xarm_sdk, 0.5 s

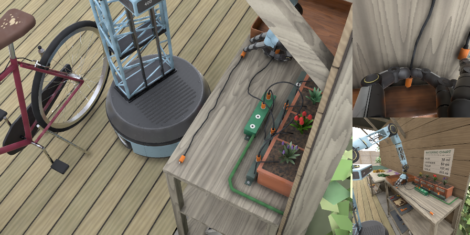R 544 303 4, -14 0 -99, -92 -38 13, 0, tips 0 -14 156, 30 118 162, 0 6 160, -30 116 164. Camera 1364 -739 1506, -47 29 -83, 62 78 -8
arm.set_servo_cartesian([544.2, 303.0, 3.9, 172.4, 2.9, -68.0])
arm.set_gripper_position(0)
arm.move_thumb(0.0, -13.7, 156.5)
arm.move_index(30.3, 118.5, 162.0)
arm.move_middle(0.0, 6.5, 160.3)
arm.move_ring(-30.3, 115.7, 164.5)

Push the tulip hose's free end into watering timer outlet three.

arm.set_servo_cartesian([545.7, 301.4, 27.9, 173.3, 3.2, -67.9])
arm.move_thumb(0.0, -3.4, 151.5)
arm.move_index(30.3, 109.3, 169.1)
arm.move_middle(0.0, -12.5, 147.5)
arm.move_ring(-30.3, 105.7, 170.5)
